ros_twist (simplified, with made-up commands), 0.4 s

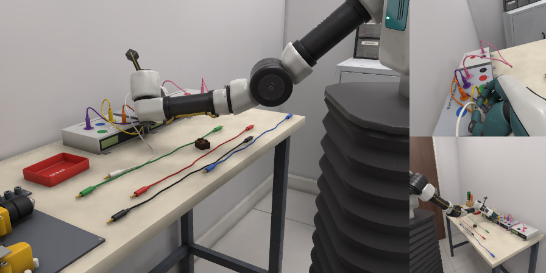R 596 -459 72, 57 -56 -60, -71 -71 0, 0, tips 19 34 106, 20 51 106, 6 45 63, -10 42 57, -22 41 52. Base. Camera 357 709 390, 5 -94 -33, -100 -5 -1

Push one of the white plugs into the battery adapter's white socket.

twist: {linear: {x: 0.002, y: -0.001, z: 0.007}, angular: {x: 0.00, y: -0.01, z: 0.00}}
gripper: {position: 0.000}
thumb: {thumb_x: 0.000, thumb_y: -0.017, thumb_z: 0.006}
index: {index_x: -0.004, index_y: 0.028, index_z: 0.007}
middle: {middle_x: 0.000, middle_y: -0.001, middle_z: 0.013}
ring: {ring_x: 0.001, ring_y: 0.001, ring_z: 0.013}
little: {little_x: -0.001, little_y: 0.001, little_z: 0.004}
cmd_vel: {linear: {x: 0.000, y: 0.000}, angular: {z: 0.000}}
